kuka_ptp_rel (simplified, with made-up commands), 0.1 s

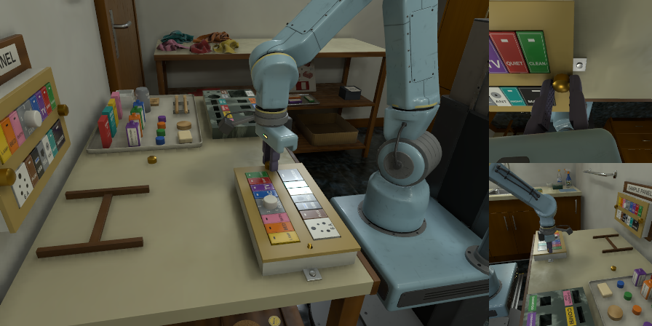R joints -125 -10 -119 127 -27 58 165, 402 -2 53, -1 0 -100, 21 -98 0, 21. Torso joints 322. Camera 576 600 388, -17 -86 -48, -98 19 2

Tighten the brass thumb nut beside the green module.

PTP_REL {A1 -0.02, A2 -0.30, A3 0.15, A4 -0.18, A5 -0.40, A6 0.12, A7 -0.66}
GRIP(35.8)
